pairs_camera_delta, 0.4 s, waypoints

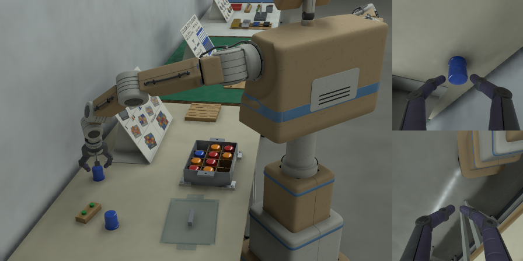R 518 -62 1891, 3 89 46, -95 17 -26, 8, tips 0 -13 146, 0 12 146. L -373 137 1676, -9 64 77, -95 18 -26, 48, tips 0 33 146, 0 -32 147. Base. Camera 933, -4 -89 -46

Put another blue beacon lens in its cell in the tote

R: position x=+0 y=+0 z=+0 grip=+1 index index_x=+0 index_y=+0 index_z=+0 | L: position x=+1 y=-1 z=+0 grip=-6 thumb thumb_x=+0 thumb_y=-6 thumb_z=+0 index index_x=+0 index_y=+5 index_z=+0 | base forward=+0 left=+0 turn_left=+0.0
